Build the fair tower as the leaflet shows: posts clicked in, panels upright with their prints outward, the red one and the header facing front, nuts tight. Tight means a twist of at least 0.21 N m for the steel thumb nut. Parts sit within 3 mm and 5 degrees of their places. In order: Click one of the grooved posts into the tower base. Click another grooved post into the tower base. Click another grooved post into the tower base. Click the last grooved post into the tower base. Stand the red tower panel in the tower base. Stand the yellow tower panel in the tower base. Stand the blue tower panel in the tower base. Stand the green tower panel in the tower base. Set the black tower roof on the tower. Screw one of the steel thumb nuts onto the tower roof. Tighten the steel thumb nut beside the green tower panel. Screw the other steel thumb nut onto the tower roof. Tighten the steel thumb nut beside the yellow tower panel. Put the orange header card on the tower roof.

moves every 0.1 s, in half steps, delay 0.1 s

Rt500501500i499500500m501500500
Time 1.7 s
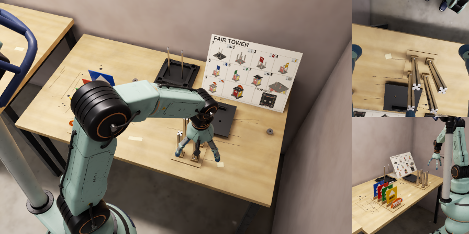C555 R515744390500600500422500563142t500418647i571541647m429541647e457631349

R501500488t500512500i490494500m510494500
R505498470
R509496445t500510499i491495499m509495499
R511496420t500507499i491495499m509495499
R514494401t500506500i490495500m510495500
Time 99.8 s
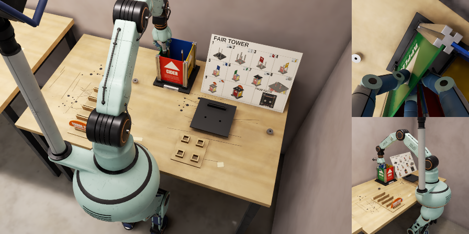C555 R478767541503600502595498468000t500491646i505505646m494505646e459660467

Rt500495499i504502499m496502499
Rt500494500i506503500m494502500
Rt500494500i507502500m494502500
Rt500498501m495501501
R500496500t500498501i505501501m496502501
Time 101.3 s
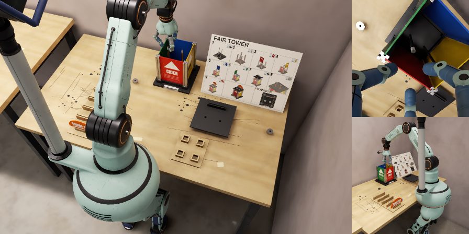C555 R487746523502600502599498488043t500470647i526515647m474515647e460643452

R583528415496444499500
R586534420496438499500
R588538427496436499500
R589542433498436500500
R587548439498438500500
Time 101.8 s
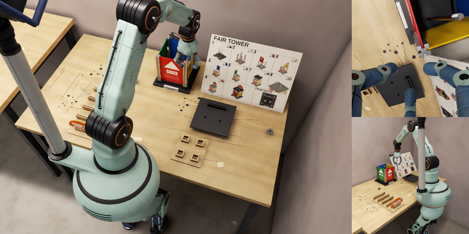C555 R512755500501600501588499548044t500470647i526515647m474515647e472640442

R586554443498438500500
R587558447498440500500
R589568450498442500500
R581578454499448498500
R572586458499454498500
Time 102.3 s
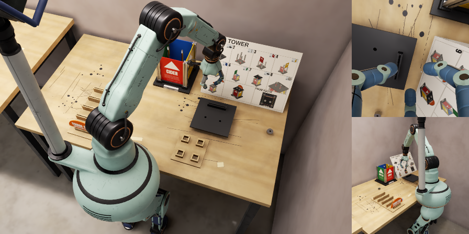C555 R535773485499600500551500586044t500470647i526515647m474515647e489650443

R551586467499464498500
R530580479500476500500
R513560491500488498500
R503542497500494498500
R498520500
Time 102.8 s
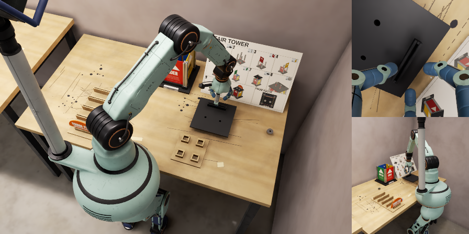C555 R543791480499600500532500595044t500470647i526515647m474515647e498662445

R500506500
hold
hold
R497512497
R495524495
R497528495
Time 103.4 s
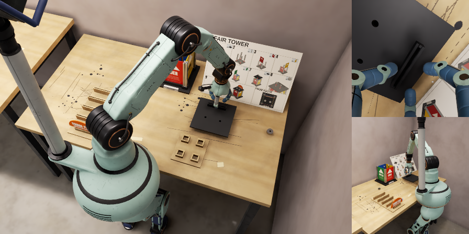C555 R543795479500600500532500595044t500470647i526515647m474515647e500664446

R500526498t500506500i494497500m505497500
R500524500t500512500i489494500m510494500
R500520500t500512500i489494500m510494500
R500510500t500512500i489493500m511494500
Rt500506498i493496497m507496497
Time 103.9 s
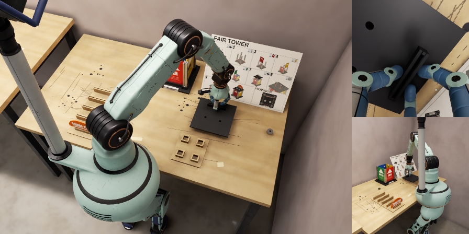C555 R543800479500600500532500595020t500481647i515509647m484509647e501668447

Rt500517490i480488485m520488486
Rt500528480i468481470m531481471
Rt500531478i469479469m531480470
Rt500532478i476479476m525480476
Rt500530480i477478477m524479477
Rm524478477
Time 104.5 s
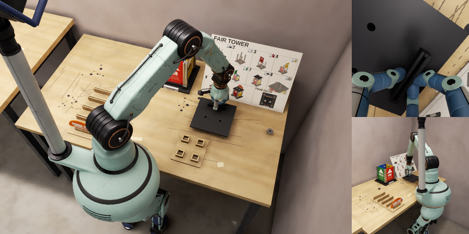C555 R543800479500600500532501595007t500484644i505508641m494508642e501668447

Rm523478477
Ri478477477m527480473
Ri474480473
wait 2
R501488502
R501472502
R500460500
R498454500t500531479
R498438501
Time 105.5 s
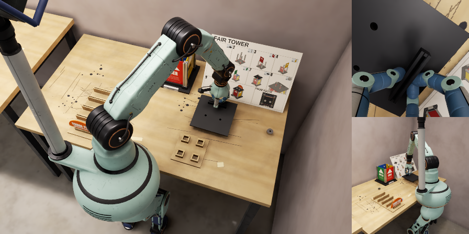C555 R543795479500600500532500595007t500484645i504508641m494508642e500664446

R497422505
R488404516498500501500
R477392527
R465386543496500501500
R454392554
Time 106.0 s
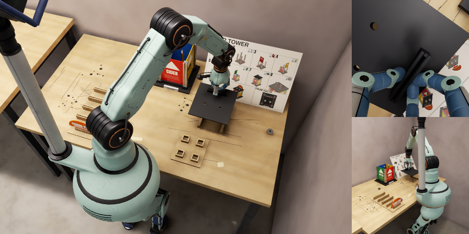C555 R539770483500600500532500595007t500484645i504508641m494508642e488648441

R443402566495502503500
R433414570
R428424575495500503500
R423430580
R416442580
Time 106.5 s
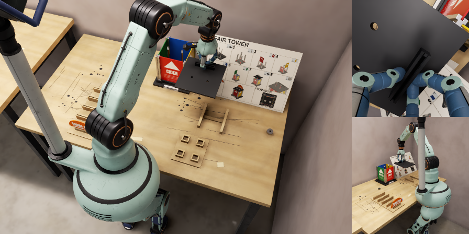C555 R522746502499600497532503595007t500484645i504508641m494508642e475642444

R414452582498500501500
R410468583495500503500
R410490581
R426518568
R444538550
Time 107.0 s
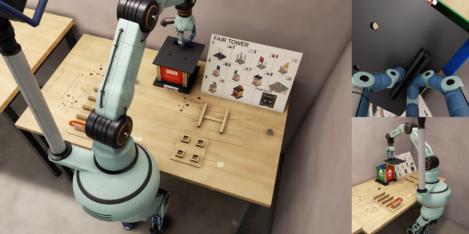C555 R501738522498600494532506595007t500484645i504508641m494508642e467645451

R469544527
R487536511
R498520501
hold
hold
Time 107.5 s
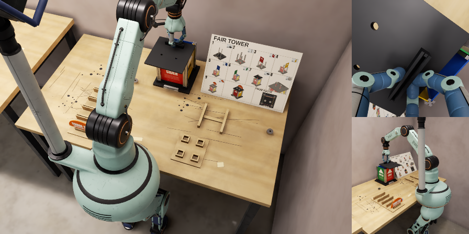C555 R492747530498600495532506595007t500484645i504508641m494508642e465651458

R498498500
hold
R500498500498500501500
R504498509
R508500525498498500500
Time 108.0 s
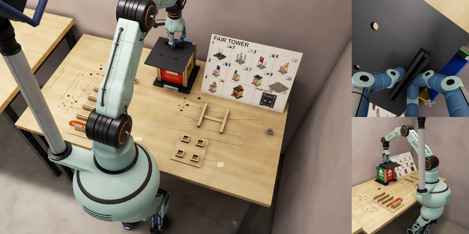C555 R492747530498600495532506595007t500484645i504508641m494508642e465651458

R514500545
R519502564500498498500
R522504571
R519504564500498498500
R514508543
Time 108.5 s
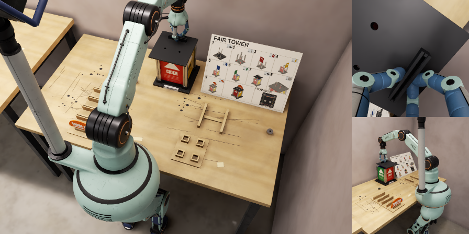C555 R496748543499600494531506595007t500484645i504508641m494508642e468664467

R507516520
R503520505
R500518500
R500514498
hold
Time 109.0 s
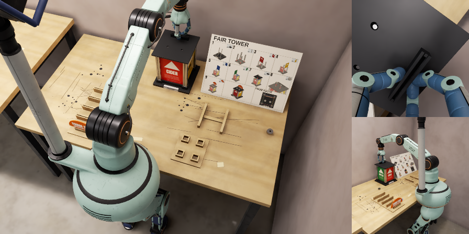C555 R498753549500600495530505595007t500484645i504508641m494508642e469674472

hold
R498496500
hold
R500500500
R502504499498500501500
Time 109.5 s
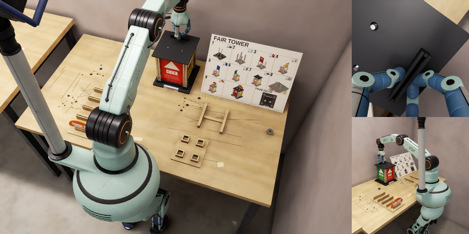C555 R498753549500600495530505595007t500484645i504508641m494508642e469673472

R502508499
R502508499498498501500
R500506498
R498508500
R498506500
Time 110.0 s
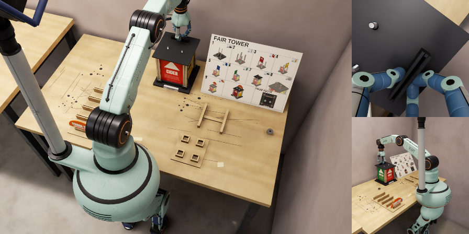C555 R499755549499600494529506595007t500484645i504508641m494508642e470675472

hold
R500500500
hold
hold
R500502498t500517491i486489489m515489489
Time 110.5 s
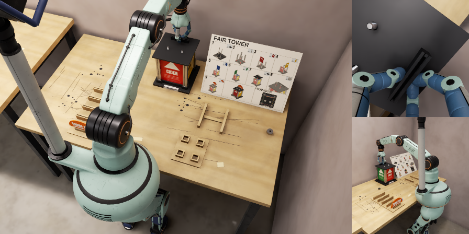C555 R499756549499600494529506595007t500484645i504508641m494508642e470676473

Rt500499500i499500500m501500500
Rt500498500i502501500m498501500
hold
hold
R500502500i500499500
R500492500t500493501i510503503m491503502
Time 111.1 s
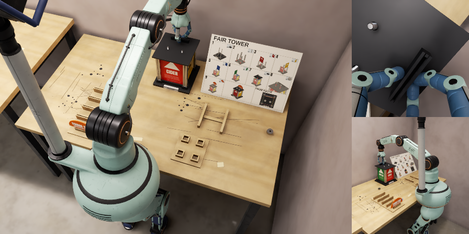C555 R499756549499600494529506595012t500482645i506510641m492509642e470676473

R501474502t500490501i515504504m486504503
R496452501502498500500t500493501i518505505m485504504
R484438496502492500500t500498501i510502503m492502503
R462438488500480500500t500497501i507502502m494502502
R431452479500466502500i503501500
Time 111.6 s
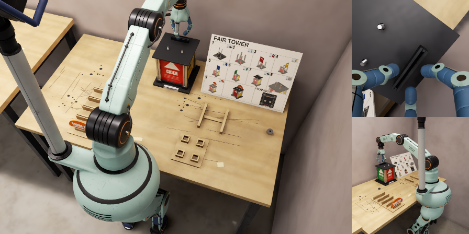C555 R497747549499600495527505596037t500473646i523514646m478513646e469672471

R408472473501454502500t500497500
R397498468501444502500m498501500
R396522470501436502500
R403538476501430502500
R411552478501428502500
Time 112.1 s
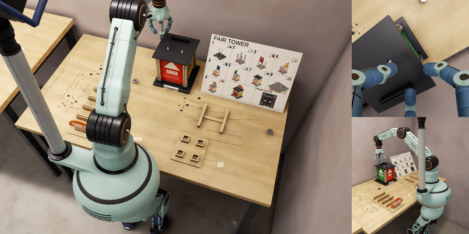C555 R471744541500600496474504596043t500470647i525515646m474515647e454652462

R417560478503428503500
R421568477503428503500
R430572476501428502500
R436580474501428502500
R444588470501430502500
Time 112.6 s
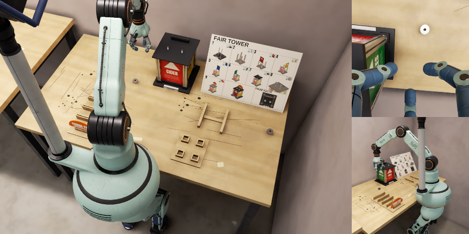C555 R451760535500600498422501563043t500470647i525515646m474515647e447651463

R453596466502436500500
R465602465502442500500
R478600472502452500500
R490592483502464500500
R496576491502478500500
